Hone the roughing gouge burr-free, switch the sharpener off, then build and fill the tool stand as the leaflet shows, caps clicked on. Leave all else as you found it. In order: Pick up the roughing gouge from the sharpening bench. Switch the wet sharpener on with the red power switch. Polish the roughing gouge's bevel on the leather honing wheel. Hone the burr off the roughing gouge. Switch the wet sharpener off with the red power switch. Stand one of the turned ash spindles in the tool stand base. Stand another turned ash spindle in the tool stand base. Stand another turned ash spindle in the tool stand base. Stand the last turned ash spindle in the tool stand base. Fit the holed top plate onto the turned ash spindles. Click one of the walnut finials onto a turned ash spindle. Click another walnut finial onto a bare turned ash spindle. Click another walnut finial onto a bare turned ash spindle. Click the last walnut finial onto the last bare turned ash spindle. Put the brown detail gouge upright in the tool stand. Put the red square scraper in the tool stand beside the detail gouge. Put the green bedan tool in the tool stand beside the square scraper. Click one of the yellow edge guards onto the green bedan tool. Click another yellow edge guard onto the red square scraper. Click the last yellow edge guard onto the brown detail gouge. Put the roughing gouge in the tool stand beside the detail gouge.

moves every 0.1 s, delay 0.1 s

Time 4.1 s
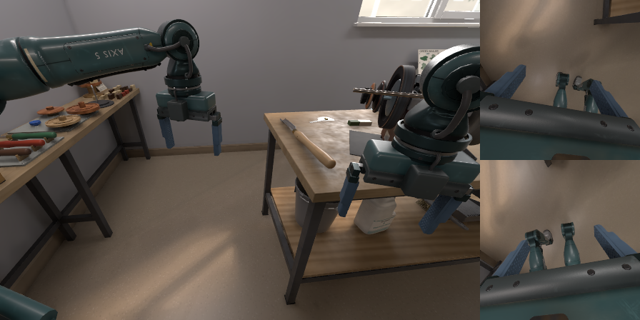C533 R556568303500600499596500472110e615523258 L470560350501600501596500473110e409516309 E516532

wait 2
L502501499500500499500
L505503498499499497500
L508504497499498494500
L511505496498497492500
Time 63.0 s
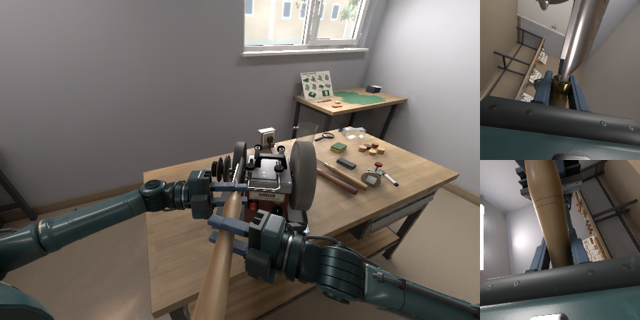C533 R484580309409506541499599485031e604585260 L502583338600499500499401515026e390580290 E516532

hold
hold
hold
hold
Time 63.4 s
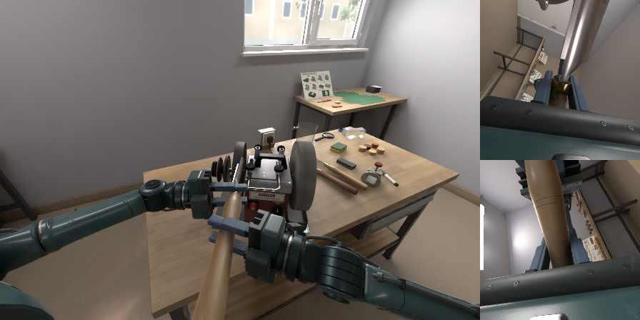C533 R484580309409506541499599485031e604585260 L502583338600499500499401515026e390580290 E516532

hold
hold
hold
hold
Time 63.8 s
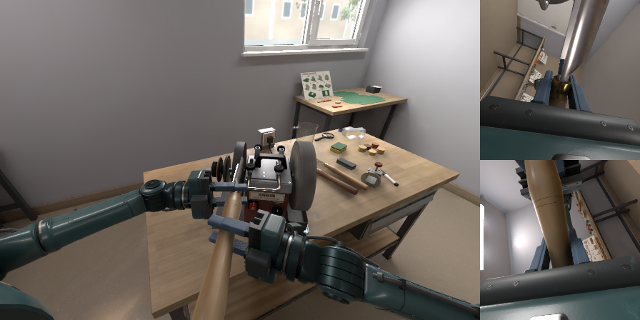C533 R484580309409506541499599485031e604585260 L502583338600499500499401515026e390580290 E516532

hold
hold
hold
hold
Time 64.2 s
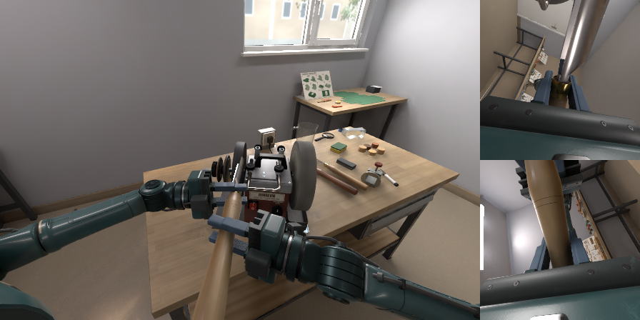C533 R484580309409506541499599485031e604585260 L502583338600499500499401515026e390580290 E516532

R500494500 L500496501
R500489500500500500500 L500491501498500501500e499497500
R500486500504500501500 L500487500e499497500
R500486499508500500500 L500487500500500501522e499497501
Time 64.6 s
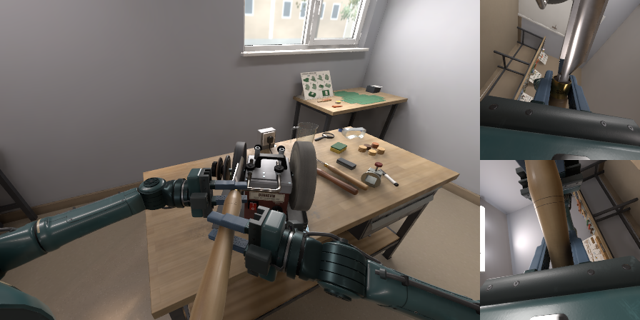C533 R484577309409505541499599484031e604584260 L502581338600500500500401516026e390579289 E516532

R500490499507500500500 L500491500e499498501
hold
hold
R500498500 L500499499499500499500
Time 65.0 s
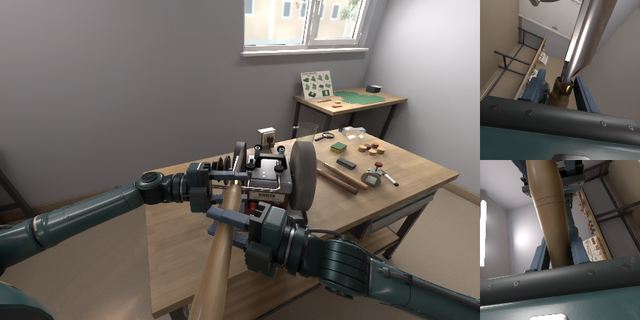C533 R484574309409503541499599488031e604584261 L502578338600501501501401516048e390578290 E516532

L500498499499499493500e504516492
L499497500499497487500
R500498500503500500500 L497497501499496484500e514538480
L497496500499496483500e519541477
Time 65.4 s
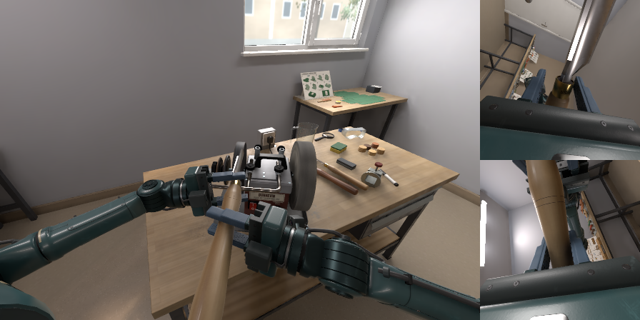C533 R484574309409503541498599489031e604584261 L501577338599484504484403518048e393589284 E516532

R500499499503500499500 L497497500498496483500e523539477
L498496501498497484500e527537478
R500499500503500500500 L499496501498497484500e531535478
L499497501498497485500e531530479
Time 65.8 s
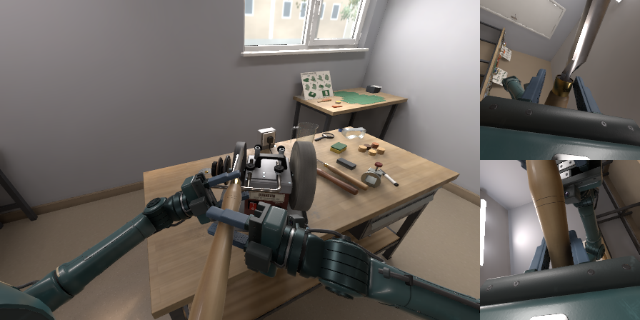C533 R484574309409503541499600490031e604584260 L500576338591461510460410519048e405605274 E516532

L499498500498498490500
hold
L500500500
L500500500500500500460
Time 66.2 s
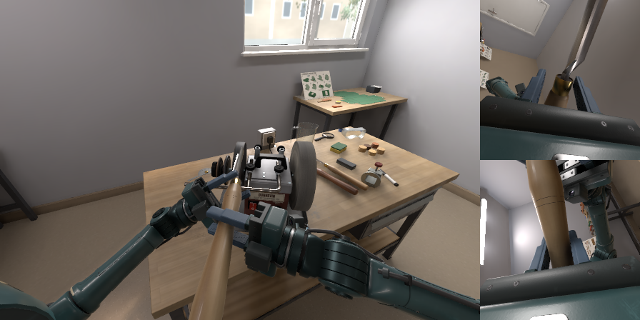C533 R484574309409503541499600490031e604584260 L500575338587453512452415520048e410610271 E516532

L500500499500500500460
L500500499500500500460
L500500500500500500464
hold
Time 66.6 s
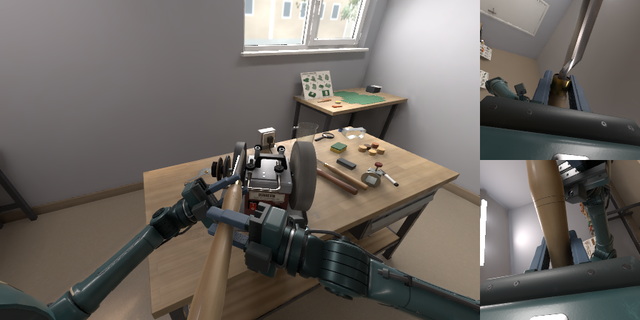C533 R484574309409503541499599489031e604585260 L500575338587453512452415519027e410610271 E516532

hold
hold
R500498499504500500500
hold
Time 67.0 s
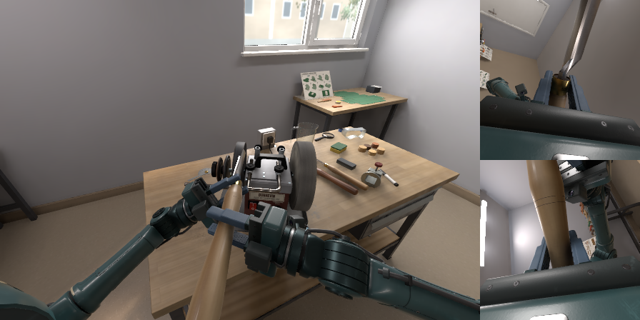C533 R484574309409503541499599490031e604585260 L500575338587453512452415519026e410610271 E516532

hold
hold
hold
L500501500
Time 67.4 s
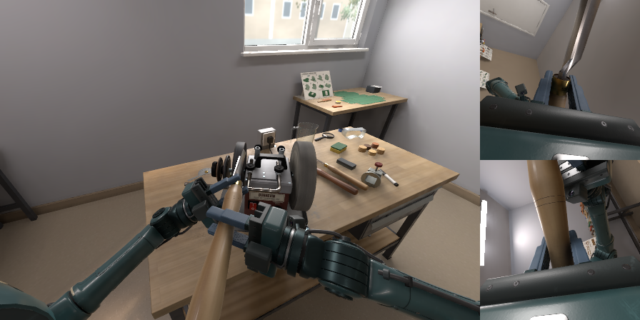C533 R484574309409503541499599490031e603585260 L500575338587453512452415519026e410610271 E516532

R500498499
hold
hold
hold
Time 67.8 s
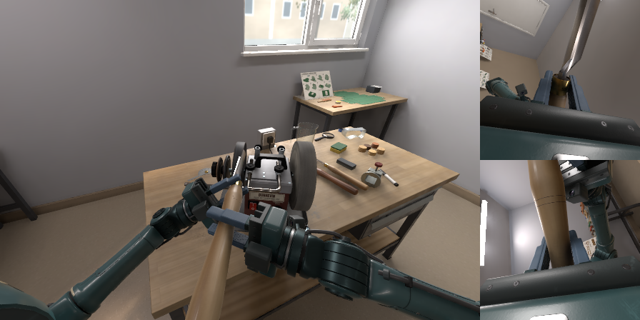C533 R484574309409503542499599490031e603585260 L500575338587453512451415519026e410610271 E516532

hold
hold
hold
hold
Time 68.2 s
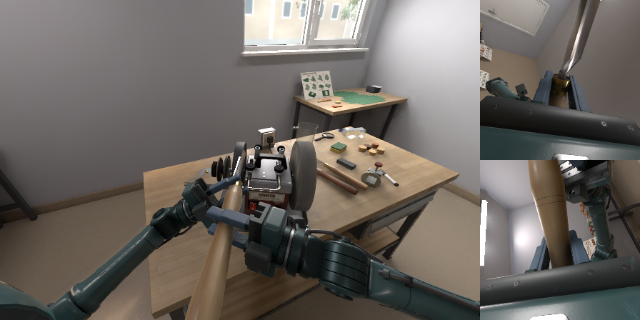C533 R484574309409503542498599490031e603585260 L500575338587453512452415519026e410610271 E516532

hold
hold
hold
hold
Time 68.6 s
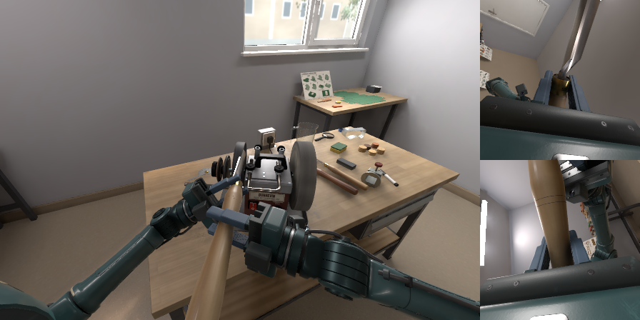C533 R484574309409503541498599490031e603585260 L500575338587453512452415519026e410610271 E516532

hold
R500500499500500500515
R501502498499501500500 L500501500500500501500
R500503497 L499501499500501506500e492494503
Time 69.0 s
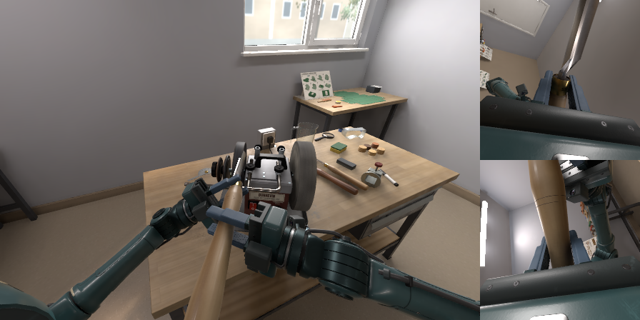C533 R484574309409503542498599489041e603586260 L500576338588454512452414519026e409610271 E516532

R499504498 L499500497501502512500e485490505
R498503498499500500500 L499502498501501514500e483487506
L499503498501501514500e483485507
R499501498499499500500 L498502497501502515500
